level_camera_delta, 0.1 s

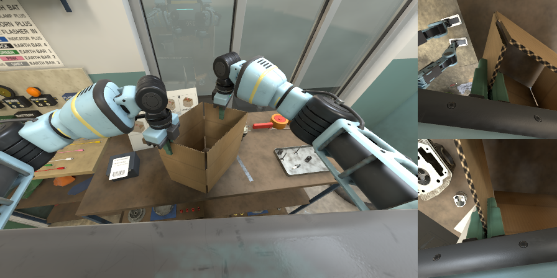R 57 381 488, -1 100 2, -37 2 -93, 3. L -134 382 297, 1 100 -4, 36 3 93, 3. Base. Head -3 47. Camera 652, 0 74 68, 100 0 0

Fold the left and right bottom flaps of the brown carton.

R489504502496520502497 L511502507505519498497 B500500500 E500499
